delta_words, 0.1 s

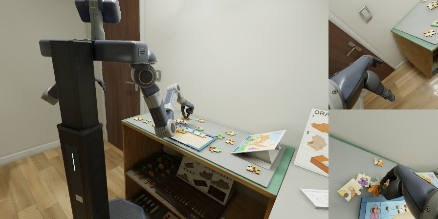R 174 436 1154, 3 100 3, 91 -4 41, 0, tips 15 35 124, 17 56 125, 6 44 64, -10 41 57, -21 40 52. L -518 325 1365, 3 100 2, -76 4 -64, 96, tips 15 12 123, 21 -106 124, 4 -106 125, -13 -107 122, -28 -104 102. Base. Camera 518, 1 32 95, 100 -4 0

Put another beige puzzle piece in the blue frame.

R right 2 down 1 near 63 tipnear 1 cw 9 close 1t503517494i502483493m500501499r500501500l500500500 L right 0
